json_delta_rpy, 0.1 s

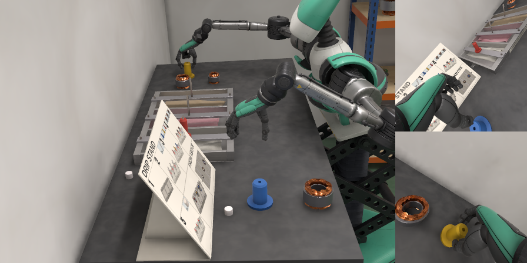R 615 -575 60, 1 -1 -100, 97 -25 1, 40, tips 15 20 124, 24 75 125, 6 75 125, -10 40 65, -21 39 59. L 419 432 198, 0 0 -100, -90 44 -1, 71, tips 15 -4 125, 21 -90 126, 4 -90 126, -13 -90 122, -27 -92 108. Base. Camera 539 1632 845, 2 -89 -46, -100 1 -7

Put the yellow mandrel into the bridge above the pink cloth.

{"right": {"grip": 0.35, "thumb": {"thumb_x": 0.1, "thumb_y": 1.6, "thumb_z": 0.1}}, "left": {"grip": 0.73}}
